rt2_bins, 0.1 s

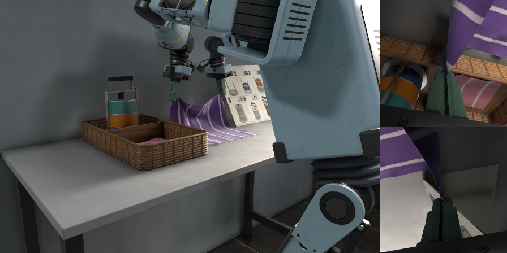R 533 -196 154, -1 -27 -96, 100 -2 -1, 2. L 538 81 154, 0 25 -97, -100 2 0, 2. Base. Camera -365 800 304, 73 -65 -22, -67 -74 0

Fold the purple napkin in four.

0 116 128 124 128 128 128 255 116 129 124 128 128 128 255 128 128 128
